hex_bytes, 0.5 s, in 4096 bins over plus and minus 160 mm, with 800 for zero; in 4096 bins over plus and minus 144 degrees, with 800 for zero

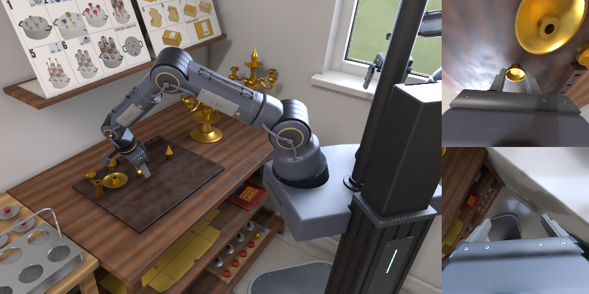R 591 495 1199, -2 97 26, 100 0 8, 110. L -252 758 1008, 25 94 24, -68 0 73, 41. Base. Camera 799, 2 54 84, 100 -3 0

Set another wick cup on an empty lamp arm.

7FF8018008008008000004B98EC4837D57FF783B85800800800
